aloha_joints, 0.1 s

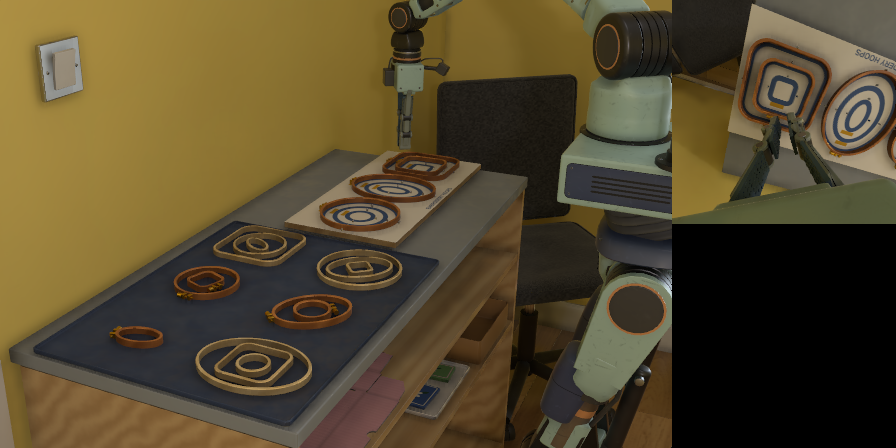R joints 49 67 32 63 -35 58 -49, 567 -353 84, 1 -1 -100, -55 83 -1, 14. Torso joints 433. Base. Camera -182 1519 693, 41 -83 -38, -90 -44 0
[0.861, 1.171, 0.564, 1.100, -0.616, 1.015, -0.858, 0.10, 0.433, 0.000, 0.000, 0.000]

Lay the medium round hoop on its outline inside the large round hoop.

[0.823, 1.112, 0.576, 1.238, -0.629, 0.968, -0.862, 0.10, 0.433, 0.000, 0.000, 0.000]
